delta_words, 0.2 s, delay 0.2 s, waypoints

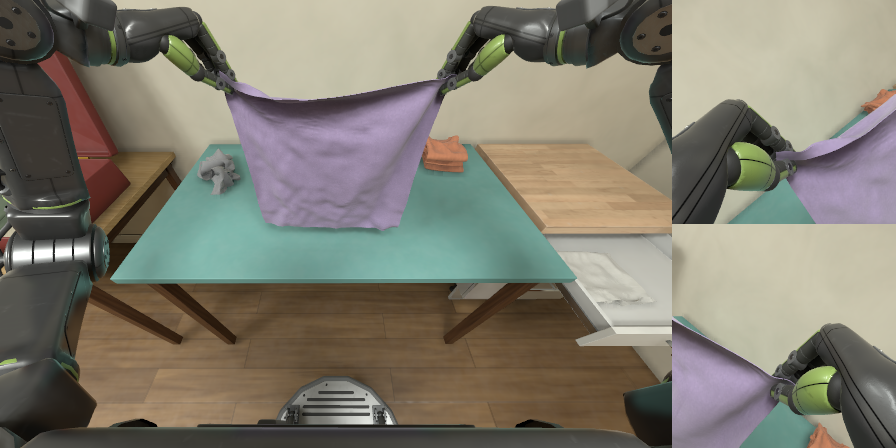R 180 120 417, -35 83 43, -31 -54 78, 0, tips 15 42 125, 21 53 126, 4 49 126, -12 47 122, -27 49 109. L -180 121 420, 36 83 43, -31 54 -78, 0, tips 15 -43 124, 21 -52 126, 3 -49 127, -13 -47 122, -28 -49 110. Base. Head 0 48. Camera 1363, 0 74 67, 100 0 0

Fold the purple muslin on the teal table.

R right 0 tipaway 0t502520492i498487495m500494497r500500500l500500500 L right 0 tipaway 0t502482493i499513495m501506496r500500500l500500500 B501502496 E502501
